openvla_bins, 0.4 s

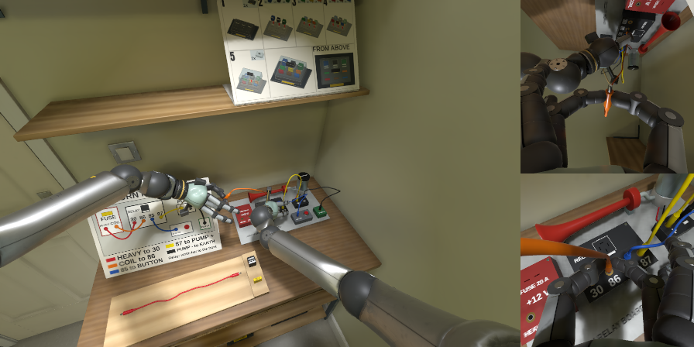R 41 144 938, 15 -1 99, 99 7 -15, 4, tips 0 -10 144, 23 78 145, 0 11 146, -23 78 145. L -117 89 731, 77 25 59, -35 -60 72, 4, tips 0 14 128, 23 -77 145, 0 -8 131, -23 -77 145. Base. Camera 791, 0 -76 -64

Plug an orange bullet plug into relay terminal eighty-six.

128 134 133 128 128 128 0 128 128 128 128 128 128 128 128 128 128 128 128 128 128 128 128 128 128 0 128 128 128 128 128 128 128 128 128 128 128 128 128 128 128
